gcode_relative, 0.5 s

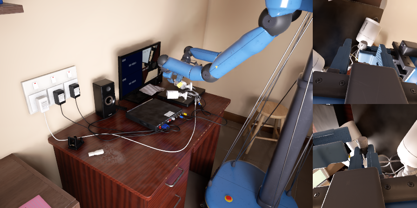R 613 -71 114, -6 67 -74, 7 -73 -68, 12. L 641 -41 135, 8 -70 -71, 6 -70 71, 50. Base. Camera -55 1230 708, 48 -74 -48, -83 -56 3

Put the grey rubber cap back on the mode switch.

T1 G91 G1 X37.2 Y-1.6 Z-34.3 A-30.4 B-3.4 C-3.4 S0.0
T2 G91 G1 X-32.0 Y92.2 Z12.4 A4.5 B-4.8 C1.8 S59.9
